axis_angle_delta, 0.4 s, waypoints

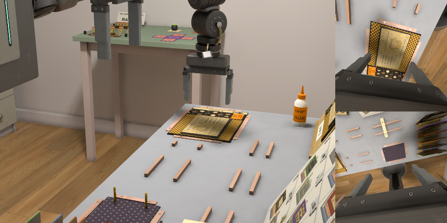R 454 -47 334, 0 0 -100, 0 -100 0, 110. L 470 468 90, 1 -1 -100, -100 0 -1, 106. Base. Camera 798 -776 493, -32 89 -33, 94 34 0

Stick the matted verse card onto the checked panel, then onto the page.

right position: 0.0 0.0 0.0
left position: 0.0 0.0 3.1; rotation: 0.67 0.71 -0.22 0.1
base: 0.0 0.0 0.0
